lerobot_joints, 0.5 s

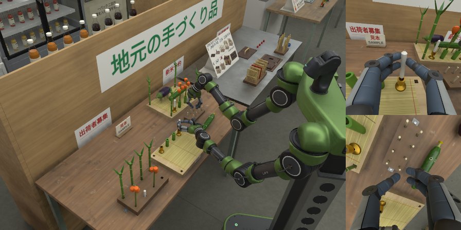R joints 38 27 93 22 -94 137, 539 -554 131, -9 -9 -99, -98 -16 11, 12, tips 0 -15 145, 12 14 146, -12 14 146. L joints -48 29 59 77 -24 17, 610 -362 134, 85 -50 -17, -50 -86 -1, 7, tips 0 13 145, 12 -12 147, -12 -12 147. Torso joints 593. Base. Camera 465 1050 1372, 10 -76 -64, -99 -16 3
{"right_j1.pos": 38.4, "right_j2.pos": 27.5, "right_j3.pos": 93.2, "right_j4.pos": 22.2, "right_j5.pos": -93.7, "right_j6.pos": 137.4, "right_grip.pos": 9, "right_thumb_x.pos": 0.0, "right_thumb_y.pos": -15.0, "right_thumb_z.pos": 145.2, "right_index_x.pos": 11.5, "right_index_y.pos": 13.9, "right_index_z.pos": 146.4, "right_middle_x.pos": -11.5, "right_middle_y.pos": 13.9, "right_middle_z.pos": 146.4, "left_j1.pos": -47.6, "left_j2.pos": 28.7, "left_j3.pos": 58.9, "left_j4.pos": 76.8, "left_j5.pos": -23.5, "left_j6.pos": 17.1, "left_grip.pos": 6, "left_thumb_x.pos": 0.0, "left_thumb_y.pos": 12.7, "left_thumb_z.pos": 145.3, "left_index_x.pos": 11.5, "left_index_y.pos": -11.7, "left_index_z.pos": 146.8, "left_middle_x.pos": -11.5, "left_middle_y.pos": -11.9, "left_middle_z.pos": 146.8, "t1.pos": 593.3, "forward.pos": 0.0, "left.pos": 0.0, "turn_left.pos": 0.0}

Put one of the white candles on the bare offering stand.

{"right_j1.pos": 38.4, "right_j2.pos": 27.5, "right_j3.pos": 93.2, "right_j4.pos": 22.3, "right_j5.pos": -93.7, "right_j6.pos": 137.4, "right_grip.pos": 10, "right_thumb_x.pos": 0.0, "right_thumb_y.pos": -15.3, "right_thumb_z.pos": 145.3, "right_index_x.pos": 11.5, "right_index_y.pos": 15.0, "right_index_z.pos": 146.6, "right_middle_x.pos": -11.5, "right_middle_y.pos": 15.0, "right_middle_z.pos": 146.6, "left_j1.pos": -47.6, "left_j2.pos": 29.7, "left_j3.pos": 53.2, "left_j4.pos": 87.3, "left_j5.pos": -22.9, "left_j6.pos": 5.7, "left_grip.pos": 0, "left_thumb_x.pos": 0.0, "left_thumb_y.pos": 6.4, "left_thumb_z.pos": 143.1, "left_index_x.pos": 11.5, "left_index_y.pos": -6.6, "left_index_z.pos": 144.9, "left_middle_x.pos": -11.5, "left_middle_y.pos": -6.8, "left_middle_z.pos": 144.9, "t1.pos": 593.3, "forward.pos": 0.0, "left.pos": 0.1, "turn_left.pos": 0.0}
